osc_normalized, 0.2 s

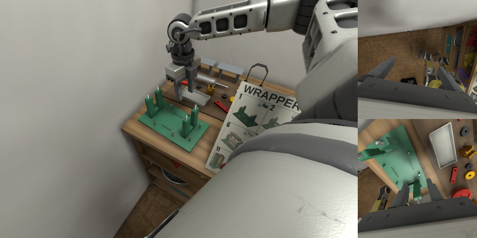R 412 -341 964, -9 -2 -100, 5 -100 2, 47. L 263 307 1149, 0 0 -100, 0 -100 0, 110. Base. Head -40 51. Camera 98 -49 1342, 48 -40 -78, -64 -77 0

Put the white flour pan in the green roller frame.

[0.026, -0.075, -0.029, -0.039, -0.026, -0.480, -0.49, 0.000, 0.000, 0.000, 0.000, 0.000, 0.000, -1.00, 0.000, 0.000, 0.000, 0.000, 0.000]
